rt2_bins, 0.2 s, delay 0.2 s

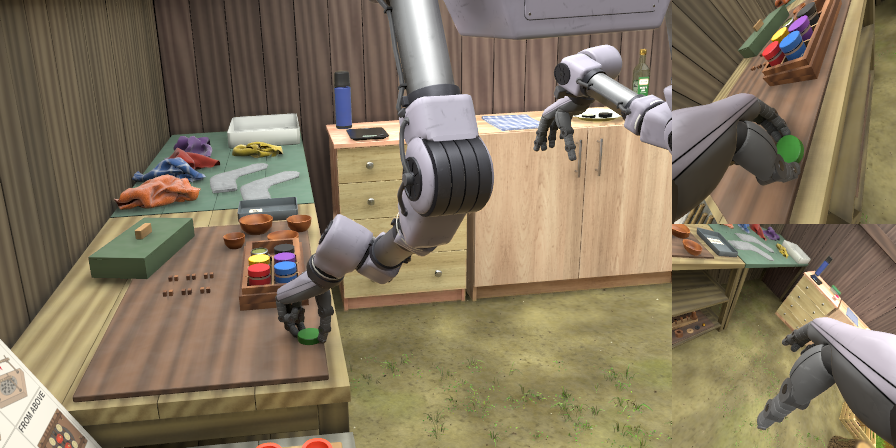R 430 -330 245, 0 0 -100, 100 0 0, 96, tips 15 -12 123, 26 105 124, 5 106 125, -16 106 122, -40 102 103. L 223 328 27, 0 0 -100, -85 -52 0, 40, tips 15 -18 124, 23 -73 126, 5 -73 125, -11 -40 66, -27 -38 59. Base. Camera -873 622 600, 90 -29 -31, -32 -95 -5

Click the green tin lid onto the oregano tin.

0 128 128 128 128 128 128 0 128 128 128 128 128 128 128 128 128 128 128 128 128 128 128 128 128 131 128 128 128 197 130 106 120 128 139 125 128 137 124 128 128 126 128 128 126 128 128 128
